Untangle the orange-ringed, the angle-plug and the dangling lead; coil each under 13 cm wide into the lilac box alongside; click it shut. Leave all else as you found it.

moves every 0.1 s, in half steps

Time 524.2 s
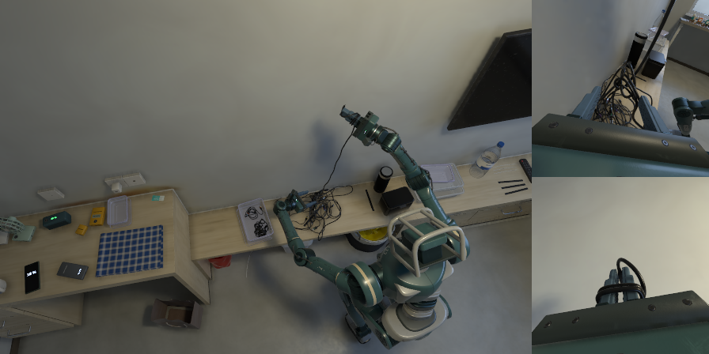C560 R553769475421477557527404499009e638844438 L530948473581538545549499413066e516919378

L491538512502510499500
L507536514
L521530515500502502500
L523522514
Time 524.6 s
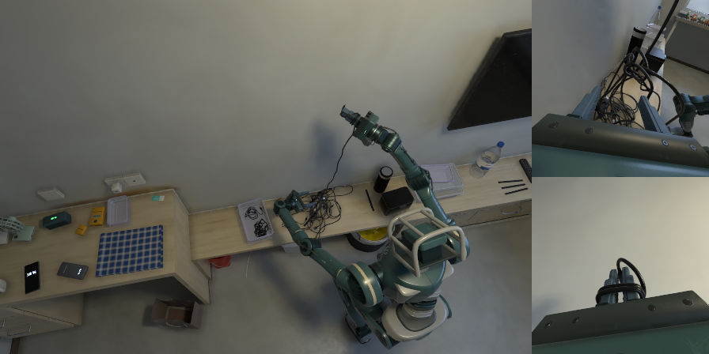C560 R553769475421477557527404499009e639844438 L533955475583537542545500411066e523915389

L516512510
hold
hold
hold
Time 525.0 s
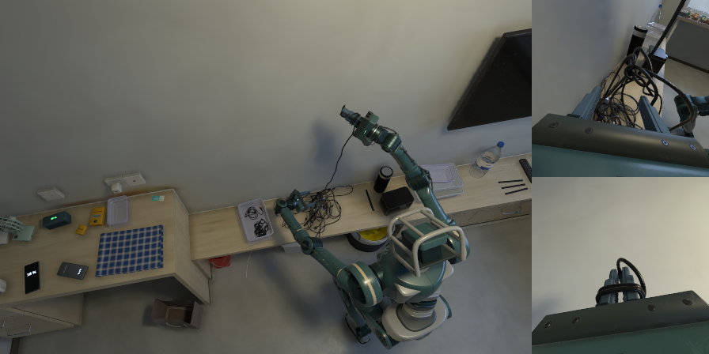C560 R553769475421477557527404499009e639844438 L534956476583538542545500411066e525915390

hold
hold
hold
L517506508500498500496
L532512514
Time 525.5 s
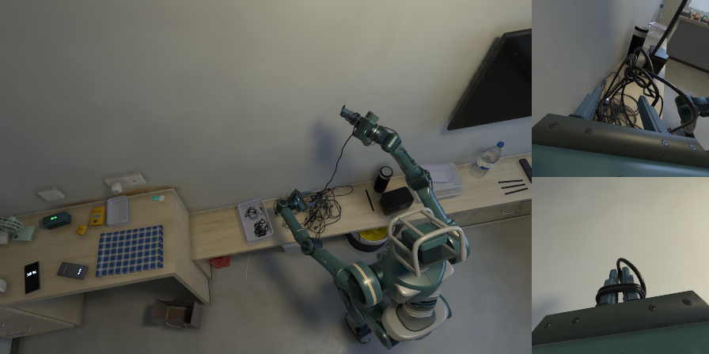C560 R553769475421477556527404499009e638844438 L535956477582538542546500411063e525915390

L539516518500496500500
L538514520
L539516518500496500500
L539514518500496500500
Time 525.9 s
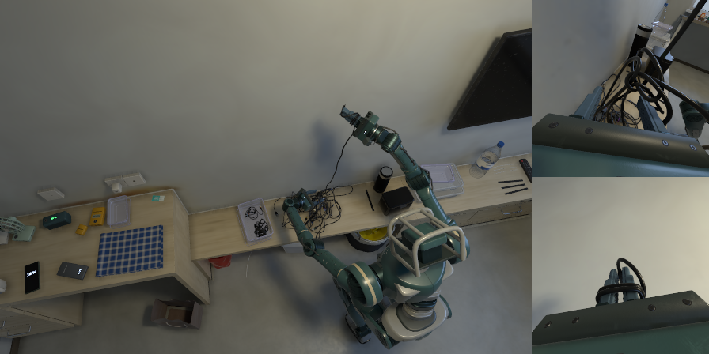C560 R553769475421477557527404499009e639844438 L544960481581538545548500412062e527920389

L537516517500496500500
L535514517500496500460
L522510511500498500460
L507504504500500500460
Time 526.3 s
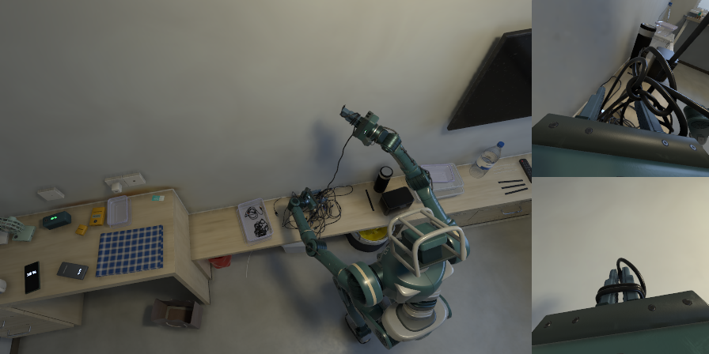C560 R553769475421477557527404499009e639844438 L550962483580538546550500413052e530922390

L500500500500500500460
L500500500500500500460
L500500500500500500465
hold
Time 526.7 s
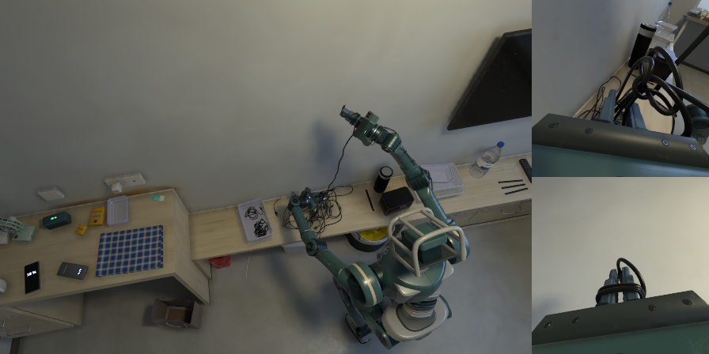C560 R553769475421477557527404499009e638844438 L550962484580538546550500413012e531922390

hold
hold
hold
hold
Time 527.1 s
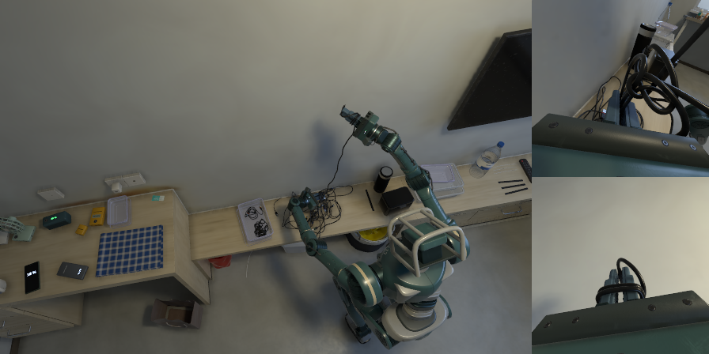C560 R553769475421477557527404499009e639844438 L550962484580538546550500413005e531922390

hold
hold
hold
hold
hold
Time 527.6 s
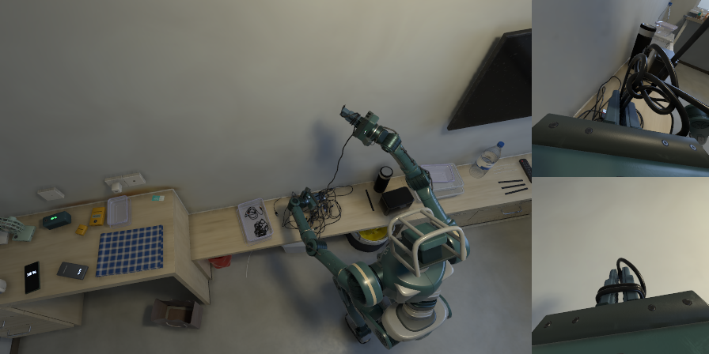C560 R553769475421477557527404499009e639844438 L550962484580538546550500413005e531922390

R504498499 L500502500
R508498500 L500504500500498500500
R512498503 L500504500
R514498503 L499506498
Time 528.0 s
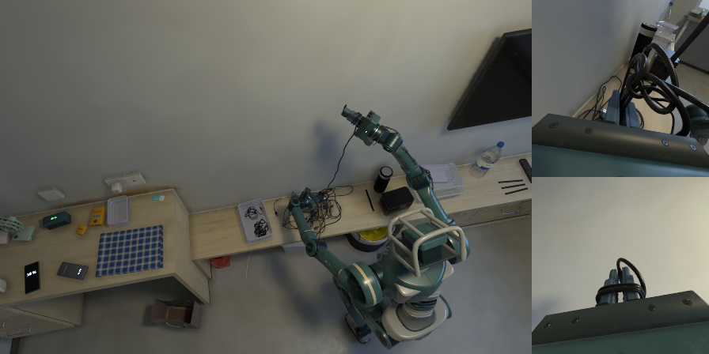C560 R555769475421477557527404499009e639844439 L550963484580538547550500414005e530922390

R514498501 L500506500500498500500
R512498501 L500506500
R510498500502500500500 L500506500
R512496501 L500506498498498501500
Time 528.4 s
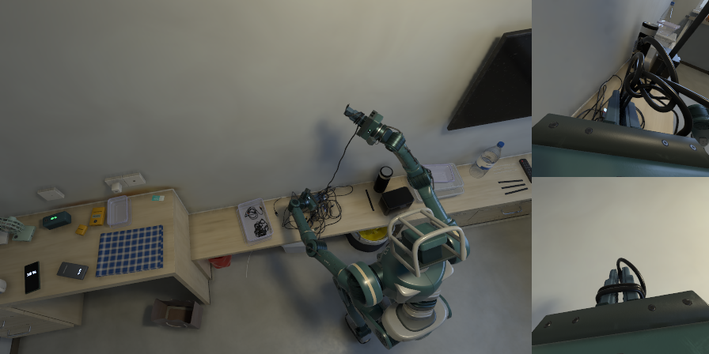C560 R557768475421476556527404498009e641845440 L550964484580538547551500414005e531923389

R512496501 L500506500
R512496501500500500500 L498506500
R512496501 L500504500
R512496501 L500504498500498500500e491502494
